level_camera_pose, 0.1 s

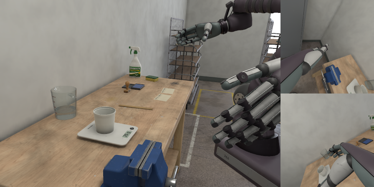R 213 57 944, -68 41 -60, -66 1 75, 114, tips 15 -24 137, 21 109 141, 4 109 141, -13 110 136, -28 111 118. L 184 123 417, -54 48 69, 55 -41 72, 31, tips 65 -115 85, 26 -155 114, 4 -168 120, -18 -158 114, -41 -132 102. Camera 466, 1 31 95, 100 -3 0
R553514486432541440434501575114t500500500i500500500m500500500r500500500l500500500 L546531354446548569555459572031t500500500i500500500m500500500r500500500l500500500

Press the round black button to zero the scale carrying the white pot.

L546531354446548569555459572000t487535514i489588531m501611502r505589513l507555513
